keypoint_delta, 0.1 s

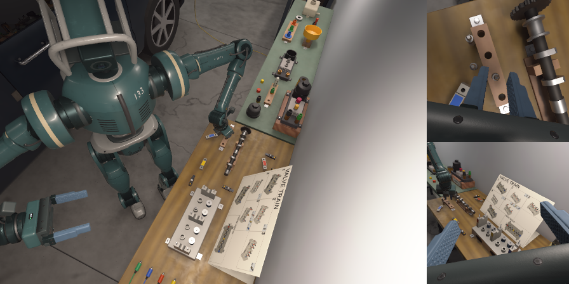R -278 652 185, 91 18 37, 41 -38 -83, 110. L 163 1017 702, 34 90 26, 59 0 -80, 27. Base. Camera 1903, 8 84 53, 100 -9 0

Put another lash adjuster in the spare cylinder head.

L501503499499500500499500501 B500500500
